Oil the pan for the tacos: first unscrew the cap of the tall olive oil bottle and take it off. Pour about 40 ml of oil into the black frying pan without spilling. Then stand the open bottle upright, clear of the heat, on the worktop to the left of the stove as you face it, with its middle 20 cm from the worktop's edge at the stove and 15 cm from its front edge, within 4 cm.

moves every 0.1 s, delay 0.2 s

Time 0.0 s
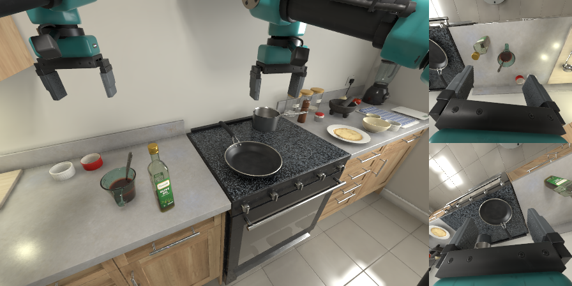C533 R538537364500600501402500482094 L429534350500600500402500481094

hold
R498502501500499501500
R495505502501497503500
R491508503502494505500
R488510504503491507500
R485513506504490509500
R482516507504488511500
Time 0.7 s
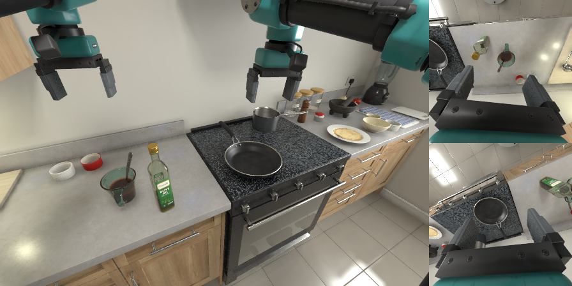C533 R535540365494600503403495475094 L429534350500600500402500481094

R480517507505487511500
R481516507505487511500
R480516507505486512500
R480517507504487512500
R480517506504487512500
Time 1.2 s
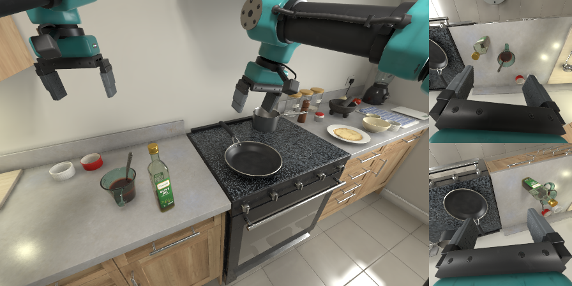C533 R525549368473596507414480452094 L429534350500600500402500481094

R481517506505486512500
R481516507505486512500
R480516506505487511500
R480516506505487511500
R481515506504487512500
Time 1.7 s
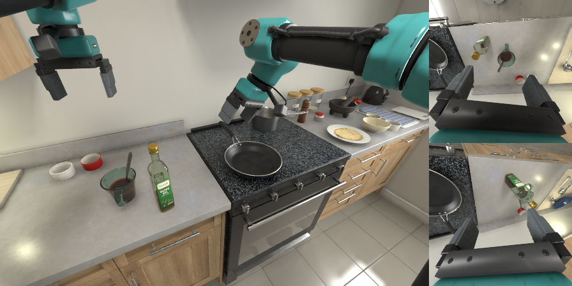C533 R514558372451587505436468430094 L429534350500600500402500481094

R481516506504487512500
R481516506505487512500
R481516506505486512500
R482516506504487511500
R482516505504487511500
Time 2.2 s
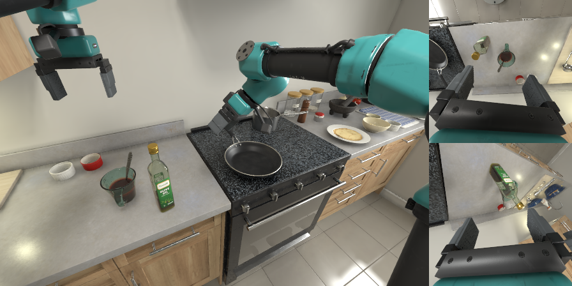C533 R502568376432573497467464413094 L429534350500600500402500481094

R481516505504486512500
R482515506505487512500
R481516506505487511500
R482516505504487511500
R482516505504487512500
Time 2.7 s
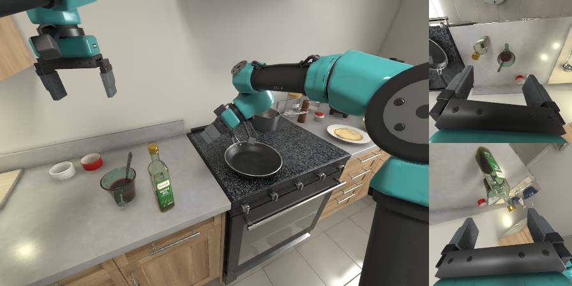C533 R492575379421559485494468405094 L429534350500600500402500481094

R482515505505486512500
R483515505504487511500
R483517505504487511500
R483516505505487512500
R482516505505486512500
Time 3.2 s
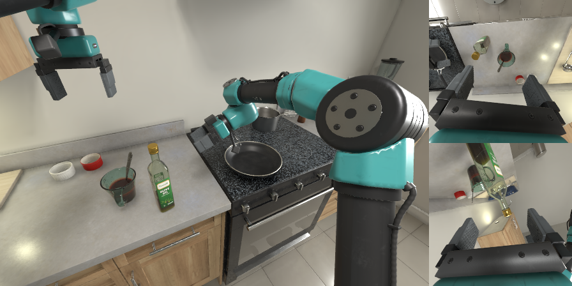C533 R483584381416544468525478406094 L429534350500600500402500481094

R483516505504486511500
R484515504503488510500
R486513504503490509500
R489510503503492508500
R492508502502494506500
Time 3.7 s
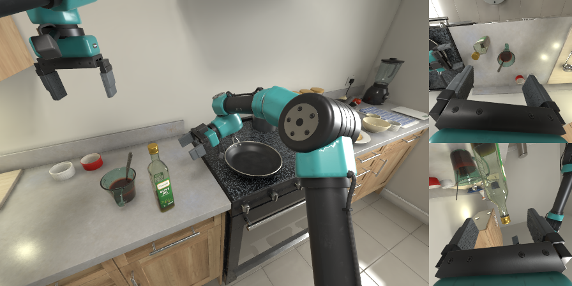C533 R473593384419529449552495415094 L429534350500600500402500481094

R496505501501496503500
R498503501
hold
hold
R499500499
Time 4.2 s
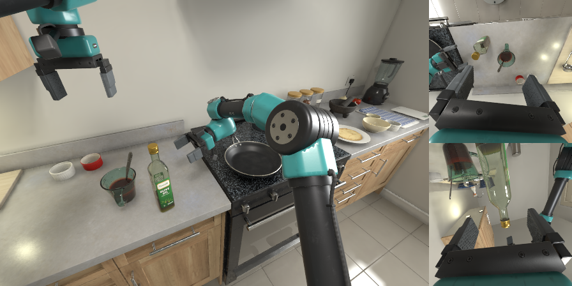C533 R470596385421526444558499419094 L429534350500600500402500481094

R495503496
R490508493
R485513488
R480517484
R476520482
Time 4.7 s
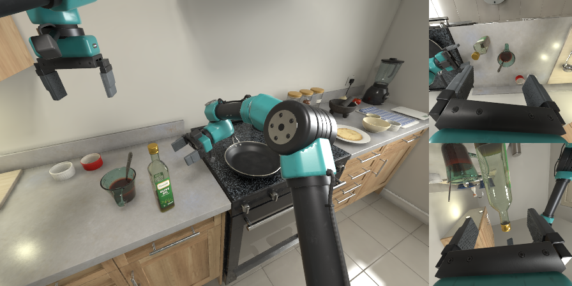C533 R466599382421526444558499418094 L429534350500600500402500481094

R474521481
R475519482
R478516484
R483512487501500500500
R487509490
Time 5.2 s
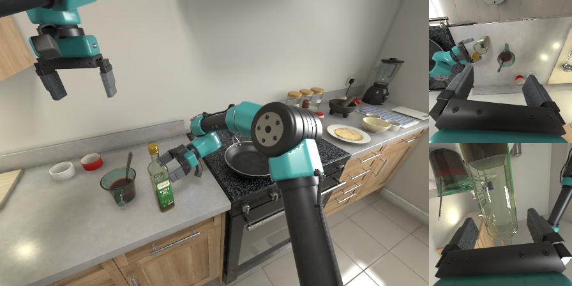C533 R453609372421526444558500418094 L429534350500600500402500481094

R492505494
R494503496
R497501498
hold
hold
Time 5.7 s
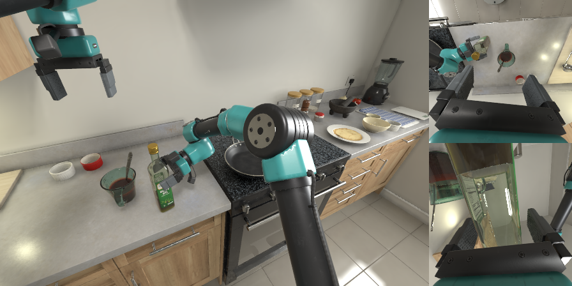C533 R448612369421526444558500419094 L429534350500600500402500481094

R500500500500500500460
R500500500500500500460
R500500500500500500460
R500500500500500500460
R500500500500500500460
